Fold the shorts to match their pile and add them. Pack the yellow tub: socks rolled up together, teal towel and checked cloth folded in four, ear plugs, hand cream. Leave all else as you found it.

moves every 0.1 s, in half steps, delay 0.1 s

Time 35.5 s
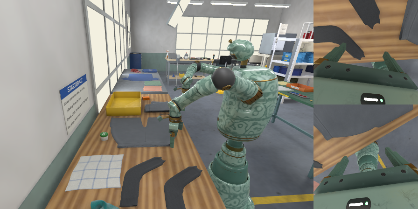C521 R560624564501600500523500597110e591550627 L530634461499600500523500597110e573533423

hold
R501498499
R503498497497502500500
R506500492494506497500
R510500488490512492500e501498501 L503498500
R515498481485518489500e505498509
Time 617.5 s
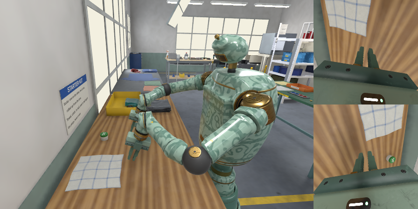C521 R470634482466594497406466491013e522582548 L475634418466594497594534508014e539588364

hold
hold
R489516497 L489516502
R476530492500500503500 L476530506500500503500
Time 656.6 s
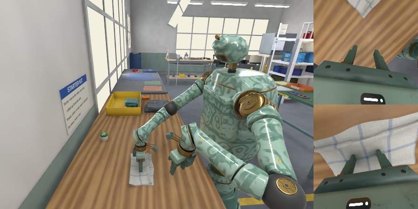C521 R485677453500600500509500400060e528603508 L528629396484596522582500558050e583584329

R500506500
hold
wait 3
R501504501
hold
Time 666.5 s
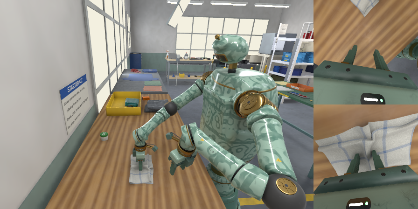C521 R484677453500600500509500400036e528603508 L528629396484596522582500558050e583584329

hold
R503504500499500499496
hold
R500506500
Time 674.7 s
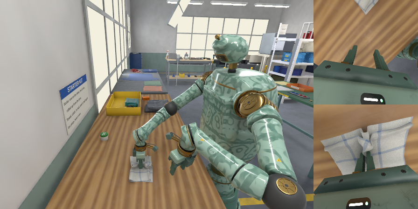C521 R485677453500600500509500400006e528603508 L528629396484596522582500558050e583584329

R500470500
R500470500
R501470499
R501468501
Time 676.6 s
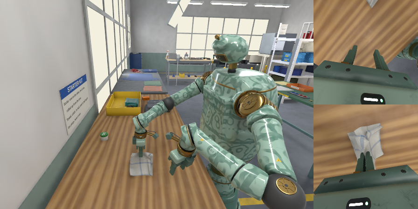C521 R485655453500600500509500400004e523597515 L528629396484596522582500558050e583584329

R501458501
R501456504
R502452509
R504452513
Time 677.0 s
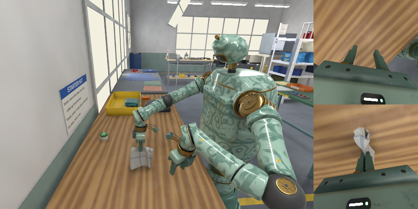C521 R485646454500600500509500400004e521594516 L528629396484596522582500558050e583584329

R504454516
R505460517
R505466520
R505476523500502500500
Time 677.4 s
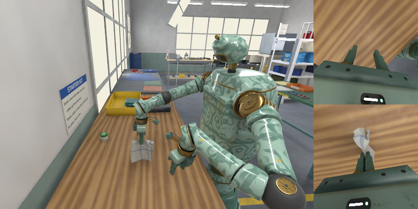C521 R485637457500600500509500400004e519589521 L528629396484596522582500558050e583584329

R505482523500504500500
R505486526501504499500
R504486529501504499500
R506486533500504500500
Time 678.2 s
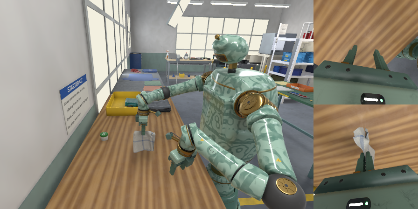C521 R487630470499600500503500400004e518585534 L528629396484596522582500558050e583584329

R508488547500506497500
R508490553500506500500
R509490554500504500500
R507490556501504499500
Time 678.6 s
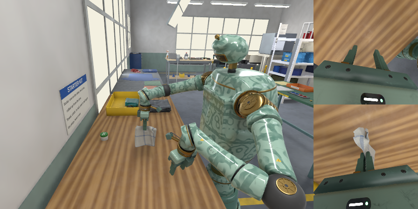C521 R489628481499600500499500400004e520583545 L528629396484596522582500558050e583584329

R509492557501506499500
R509492560500506500500
R510492561500506500500
R509492563501506499500
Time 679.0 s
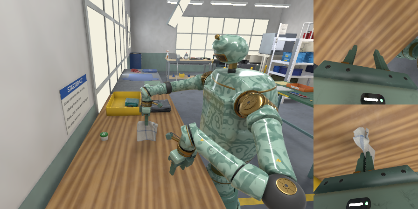C521 R490626494499600499495499400004e525581556 L528629396484596522582500558050e583584329

R509492563501504499500
R509494563500504500500e532498547
R510494564500506500500e535500544
R510494564501506499500
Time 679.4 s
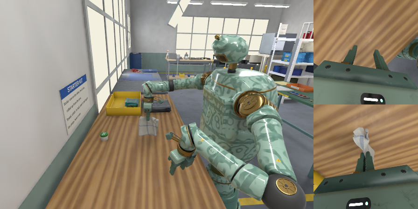C521 R492625508499600500492499400004e531579567 L528630396484596522582500558050e583584328

R509492560501506499500
R505496536
R502498511
hold
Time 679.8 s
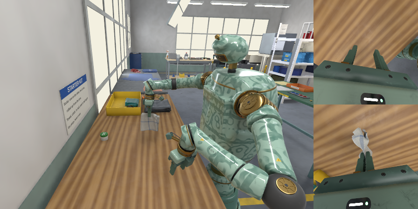C521 R494623518500600500489500401004e538578574 L528629396484596522582500558050e583584329

hold
R503498524499502501500
R506496551499506501500
R509494560500506500500
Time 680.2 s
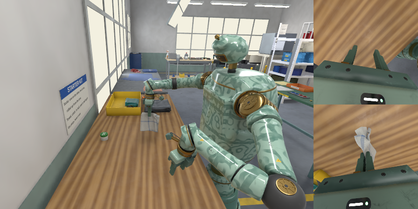C521 R494623521500600500488500401004e539578576 L528630396484596522582500558050e583584329

R509494557501506499500
R507494556
R507492556500504500500
R509494554500506500500
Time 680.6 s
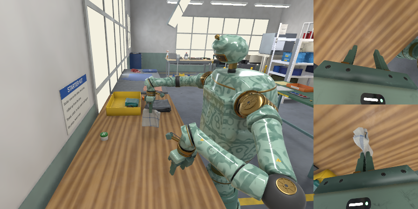C521 R495622534500600500484500401004e547575583 L528629396484596522582500558050e583584329

R509494554501506501500
R508494553501506501500
R508494553
R508494553500504500500
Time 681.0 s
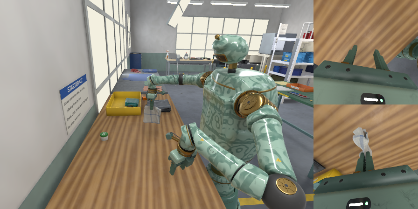C521 R497621545499600500480500402004e554572588 L528629396484596522582500558050e583584329

R508494553500506500500
R508496550501506499500
R508494550501506499500
R508494550500506500500
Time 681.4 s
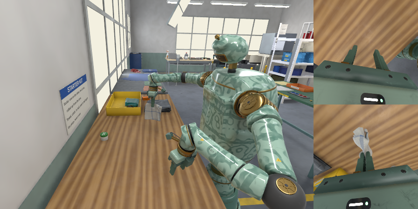C521 R499620557500600500476500403004e561568592 L528629396484596522582500558050e583584329

R508496550
R509496549500504500500
R508494547500506500500
R506496546
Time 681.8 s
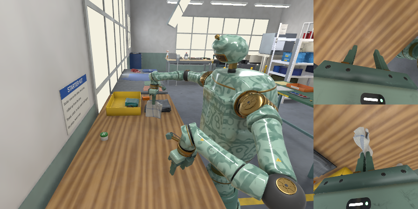C521 R500619567500600500473500404004e567565595 L528629396484596522582500558050e583584329

R506496546500504500500
R508496547501504501500
R508496547501506501500
R506496546
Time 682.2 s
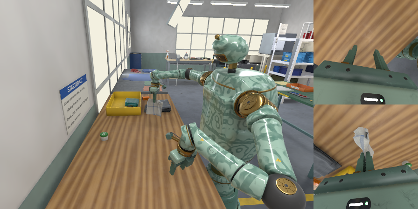C521 R502618578499600500470500405004e571562596 L528629396484596522582500558050e583584329

R505496544500504500500
R507496543500504500500
R507496543500504500500
R507498543500504500500
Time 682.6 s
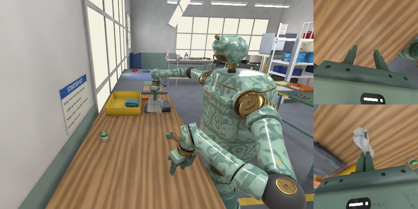C521 R503618587499600500467499406004e575559597 L528629396484596522582500558050e583584329

R507498543501504499500
R508498541501504499500
R507498540501504501500
R507498540501504501500
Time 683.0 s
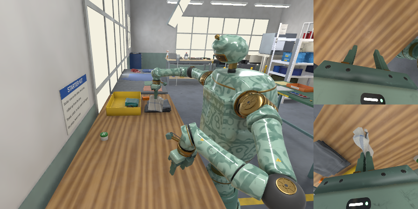C521 R504617596500600500464500407004e576558597 L528629396484596522582500558050e583584329

R507498543500504500500
R507498543500504500500
R505498538500504500500
R505498523
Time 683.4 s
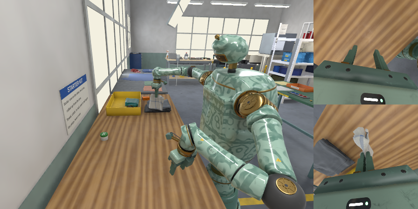C521 R505617606500600500462499408004e577557597 L528629396484596522582500558050e583584329

hold
hold
hold
hold
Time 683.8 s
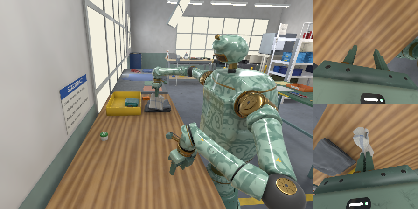C521 R506617607500600500461500408004e578557597 L528629396484596522582500558050e583584329

hold
hold
B500498501
B499496502
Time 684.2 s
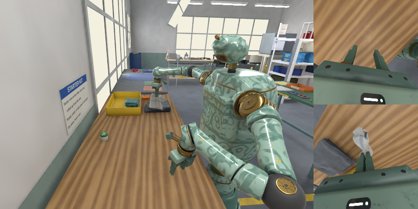C521 R506617607500600500461500408004e578557597 L528629396484596522582500558050e583584329

B498493503
B497490503
B497487505
B496484506
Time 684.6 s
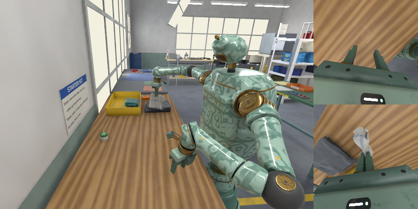C521 R505617610500600500462500407004e577557600 L529629399484596522581500558050e584584331

B495482507
B495479508
B494476509
B494474509
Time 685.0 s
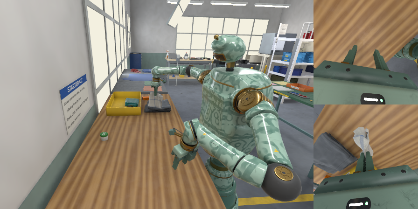C521 R503617616500600500464500407004e575557608 L532629406483596522580500560050e588584339

B493472510
B493470512
B492468513
B491466513
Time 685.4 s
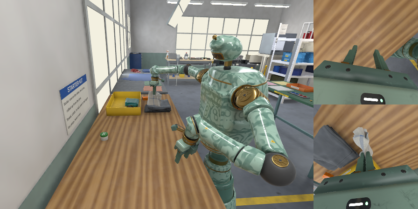C521 R499617625500600500467500405004e572557619 L536629416483596521578500563050e594584351

B491463513
B491461514
B491460515
B490459516
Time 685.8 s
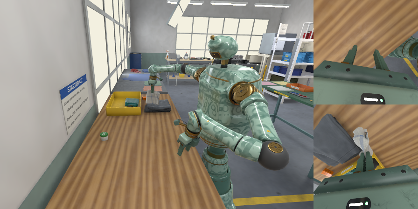C521 R495617638500600500471500404004e568557633 L540629430482596520575500566050e601584366

B489457516
B489455517
B490454517
R499500501 B489454517
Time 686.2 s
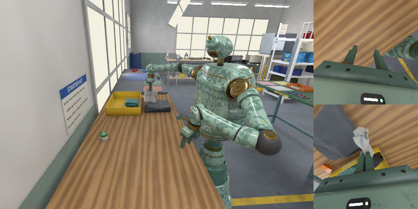C521 R489617651500600500476500403004e562557650 L544629446481596520572500570050e608584385

B489453518
B489452519
B488451518
B488451518
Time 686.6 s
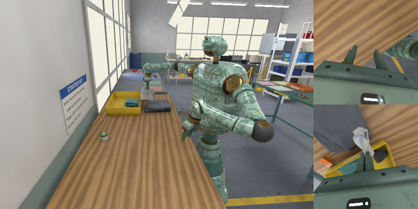C521 R481617665500600500482500402004e555557668 L548629463480596519568500574050e615584406

B488451519
B488451519
B489451518
B489451518
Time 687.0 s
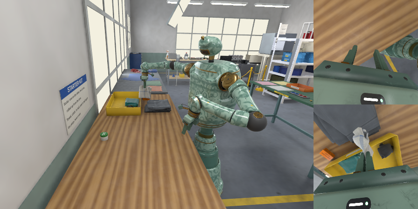C521 R473617680500600500487500401004e546557687 L551629482479596517563500577050e621584429

B488451519
B488451518
B489452518
B489454518
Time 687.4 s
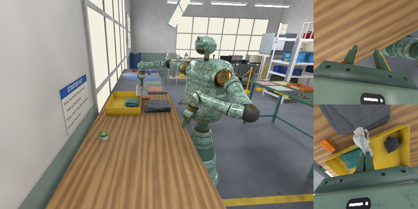C521 R464617694500600500492500400004e536557705 L553629501478596516559500581050e626584451

B489455517
B490456516
B490457516
B490458516
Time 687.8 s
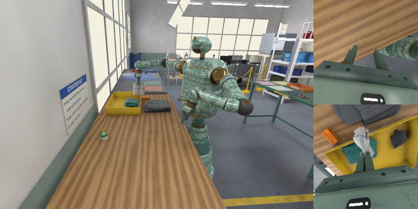C521 R455617706500600500498500400004e526557721 L553629518477596515555500584050e629584472

B490460515
B490462514
B491463514
B492465513
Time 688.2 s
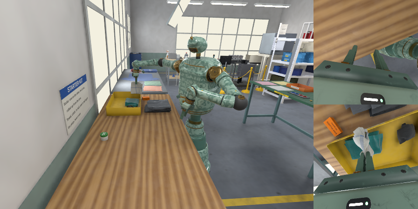C521 R446617716500600500502500400004e517557735 L553629533476596514551500586050e631584491

B492467512
B493470512
B493472511
B494474510
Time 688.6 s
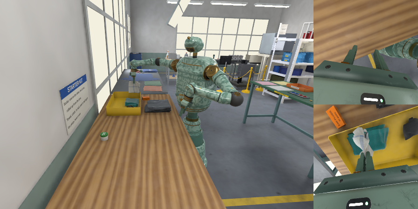C521 R439617724500600499506499400004e508557746 L553629545476596513548500588050e632584507

B494477509
B495479508
B496482507
B496484506
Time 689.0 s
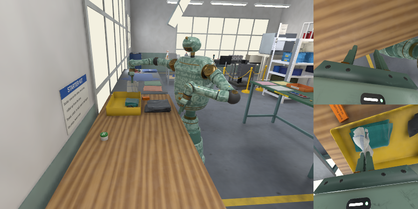C521 R433617730500600499509499400004e502557754 L552629554476596512545500589050e632584518

B496487504
B497490503
B498492503
B499495502
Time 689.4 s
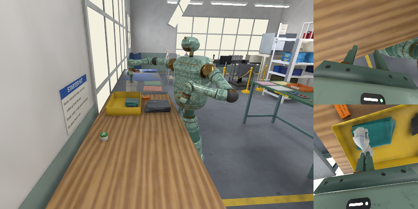C521 R431617733500600499510499400004e499557758 L551629558475596512544500590050e632584524

hold
hold
hold
hold
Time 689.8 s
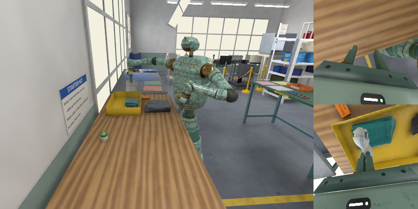C521 R430617733500600500510500401004e498557759 L551629559475596512544500590050e632584526

hold
hold
hold
hold
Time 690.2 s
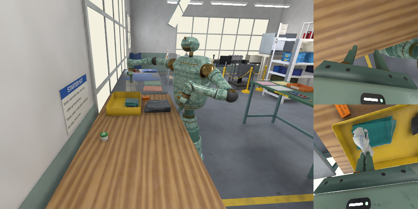C521 R430617733500600500510500401004e498557759 L551629559475596512544500590050e632584526

hold
hold
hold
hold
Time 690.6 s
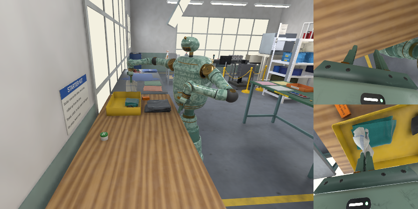C521 R430617733500600500510500401004e498557759 L551629559475596512544500590050e632584526

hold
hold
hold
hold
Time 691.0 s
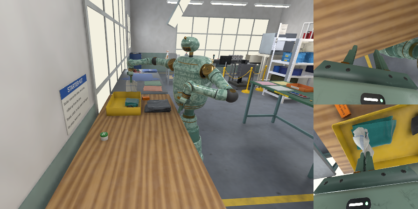C521 R430617733500600500510500401004e498557759 L551629559475596512544500590050e632584526

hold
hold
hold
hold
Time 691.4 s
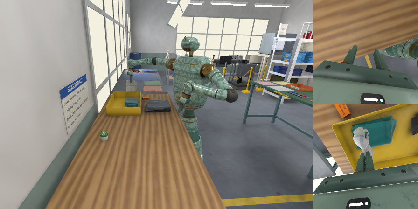C521 R430617733500600500510500401004e498557759 L551629559475596512544500590050e632584526

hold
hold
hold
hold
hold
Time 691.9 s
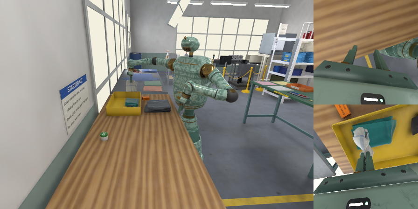C521 R430617733500600500510500401004e498557759 L551629559475596512544500590050e632584526

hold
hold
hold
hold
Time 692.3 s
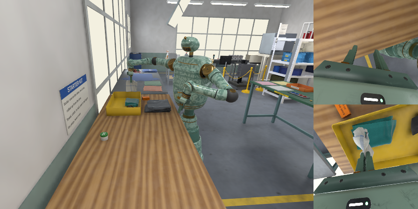C521 R430617733500600500510500401004e498557759 L551629559475596512544500590050e632584526

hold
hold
R501500501
R500510506503500500500
R501522510507500502500
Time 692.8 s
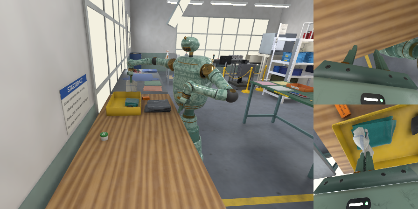C521 R430617734500600500510500401004e498557759 L551629559475596512544500590050e632584526

R499528511510500502500
R499530514510500502500
R499532514511500501500
R499532514511500501500
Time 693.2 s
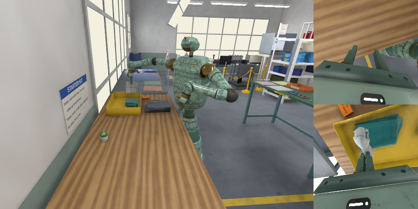C521 R430623736499600506510506401004e498558759 L551629559475596512544500590050e632584526

R498534515511500501500
R499536517511500501500
R501534516510500502500
R501534516511500503500
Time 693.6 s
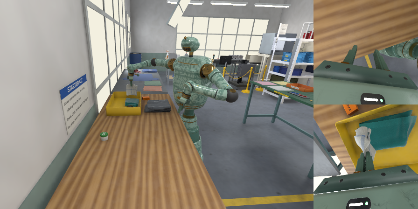C521 R430631739499599514510514401004e496560758 L551629559475596512544500590050e632584526

R499532514511500503500
R499530514511500501500
R499528514510500499500
R499524511508500500500
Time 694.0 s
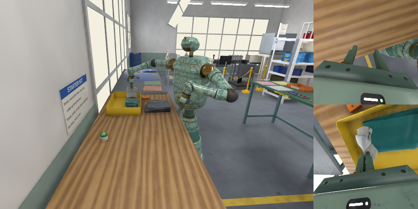C521 R430638743498598522509522403004e495563757 L551629559475596512544500590050e632584526

R500514506
hold
hold
hold
